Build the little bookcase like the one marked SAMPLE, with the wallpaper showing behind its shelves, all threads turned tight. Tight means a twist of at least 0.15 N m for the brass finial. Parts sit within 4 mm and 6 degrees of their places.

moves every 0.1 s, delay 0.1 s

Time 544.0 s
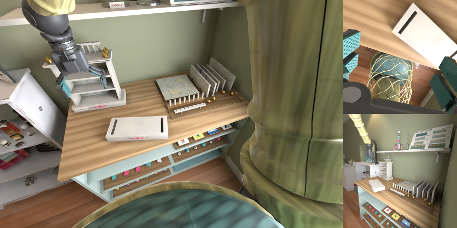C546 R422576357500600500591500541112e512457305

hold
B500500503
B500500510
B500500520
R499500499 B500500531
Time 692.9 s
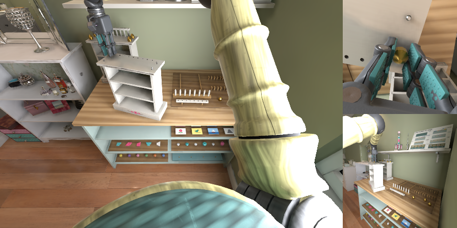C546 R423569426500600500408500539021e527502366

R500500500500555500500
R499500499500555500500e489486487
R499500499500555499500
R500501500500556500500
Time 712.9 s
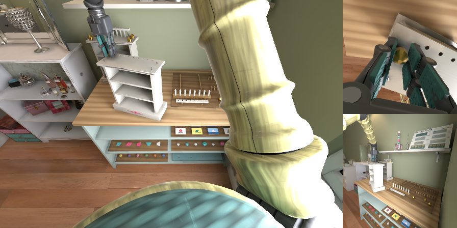C546 R423569426500600500596500472021e509485346

R500502500500554500505
R500501499501555500500
R500501499501555499500e477496481
R500501500500555499500
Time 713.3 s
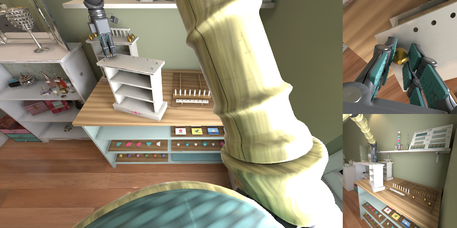C546 R423569426500600500546500411022e500482338

R500501500500552500500
R500500500500538500500
R500500500500522499500
R500500500500510500500
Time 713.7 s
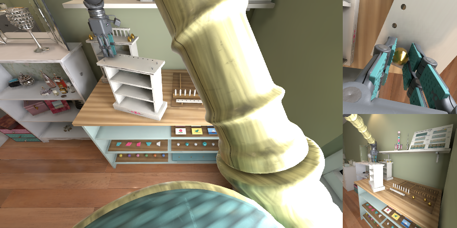C546 R423569426500600500483500401022e491481331

hold
hold
R500500500500509500492
R500500500500516500500
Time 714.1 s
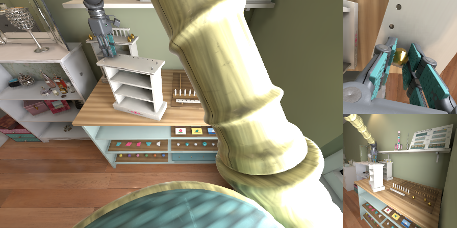C546 R423569426500600500477500403021e489481330

R500500500500512499500
hold
hold
hold
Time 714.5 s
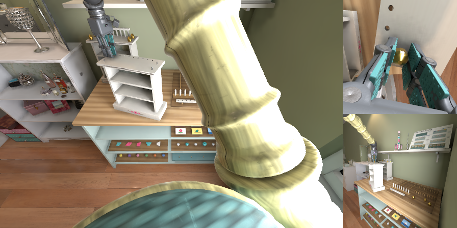C546 R423569426501600500464500407020e487482329

hold
R500500500500509500500
R500500500500517500500e495500496
R500500500500513500500
hold
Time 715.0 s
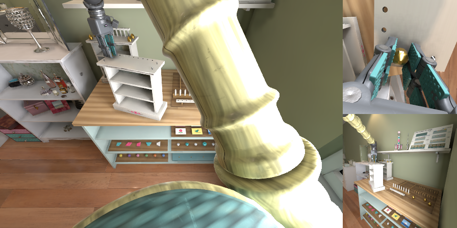C546 R423570426500600500451500413021e486482328

R500500500500502500500
hold
R500500500500501500513
hold
hold
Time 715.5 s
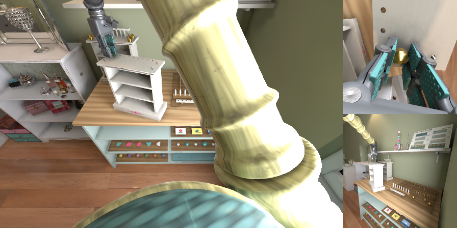C546 R423570426500600500450500414021e486482328

hold
R500498499
R500490499
R501481500
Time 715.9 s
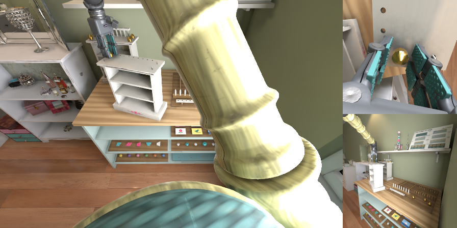C546 R423569426500600500449500414034e486482328

R504478501499498498500
R509480503498495496503
R519483507495491493500
R529483509492487491500
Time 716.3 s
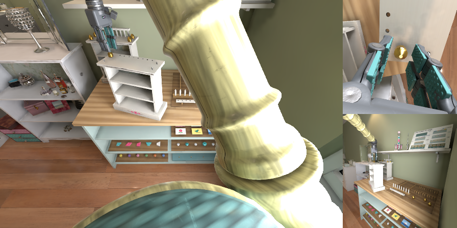C546 R425561427503600498452500412034e487481327

R536483511490485489500
R541481512488483487500
R544482511487482487500e511514524
R546483511487481488500
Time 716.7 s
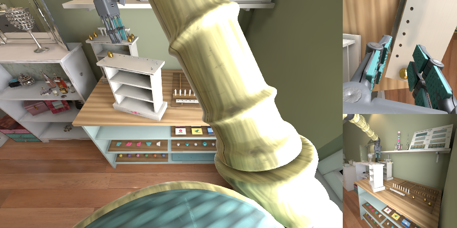C546 R440553431520597487472493404037e490485336

R549483510486481488500
R549483509486482488500
R550485509486482489500
R552487508486483490500
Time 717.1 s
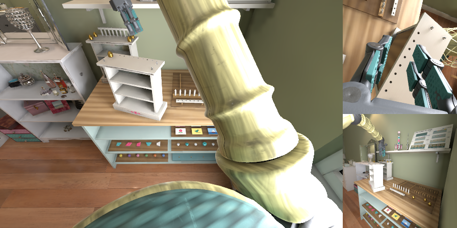C546 R461546435541588477496476403037e495489343

R553488506486484491500e518498508
R554490505485484492500
R554494504486485494500
R554497502487486495500
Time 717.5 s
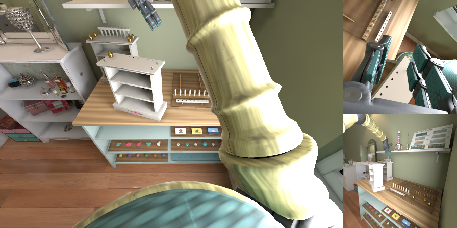C546 R484541438558576471515455412037e502488346

R554501500487487496500
R554505499488488498500e517487494
R553511497489489500500e517486492
R552514495490490500500e524486494
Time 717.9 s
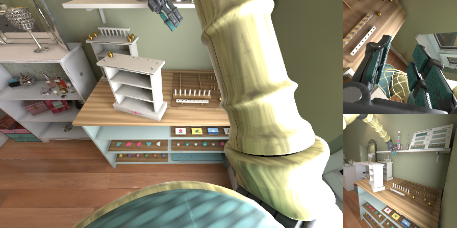C546 R507541439567568469528439426037e511483345

R550519494491491502500e531487497
R548524493492492504500e534488498
R545528492493493505500e535490498
R542530492494493507500e537492499
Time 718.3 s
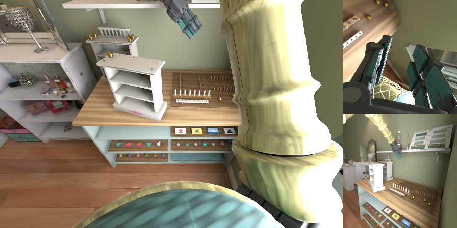C546 R527548437569565469538431439037e524478344

R539534491495494509500e539494500
R538537491497495510500e542496500
R535539492498495511500e544498501
R533540492499495512500e545500501
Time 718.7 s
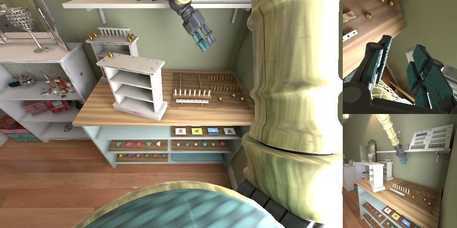C546 R547565433564571470553432450037e541475343

R531542492500496513500e548502501
R530544493501496514500e551505501
R528544494503496515500e554507499
R526545494504497516500e556510498
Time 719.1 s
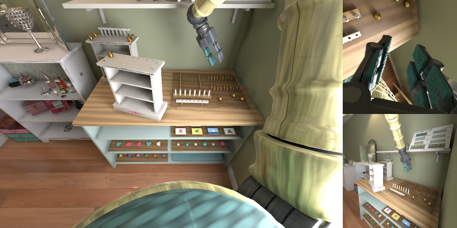C546 R561583429551582474568443454037e561476344

R525545494505497517500e557513496
R524547495506497517500e559517495
R522548496507497517500e561521494
R520547498508497517500e561524493
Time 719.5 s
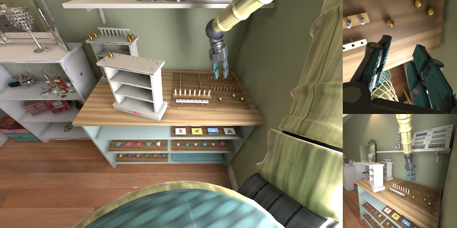C546 R573604427530593482582465455037e586482343

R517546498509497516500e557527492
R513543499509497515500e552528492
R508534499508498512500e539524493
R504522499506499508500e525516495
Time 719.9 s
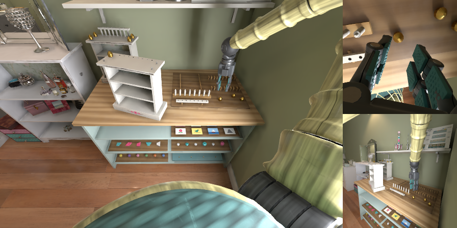C546 R580625426508600495589491456037e610494340

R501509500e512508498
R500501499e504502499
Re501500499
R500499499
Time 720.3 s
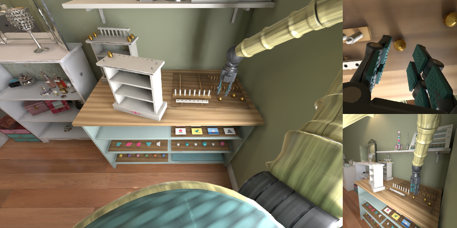C546 R581631426500600500590500456037e616498339

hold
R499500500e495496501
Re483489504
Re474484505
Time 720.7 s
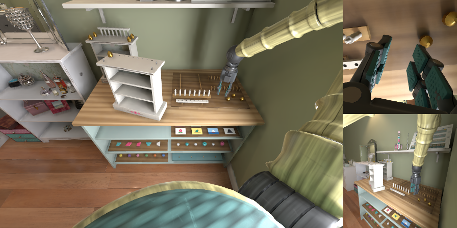C546 R581631426500600500590500456037e616498339

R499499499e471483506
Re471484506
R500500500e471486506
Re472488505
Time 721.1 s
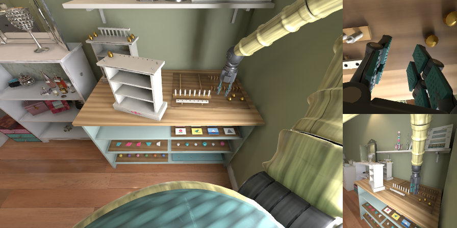C546 R582631426501600500590499456037e604491341

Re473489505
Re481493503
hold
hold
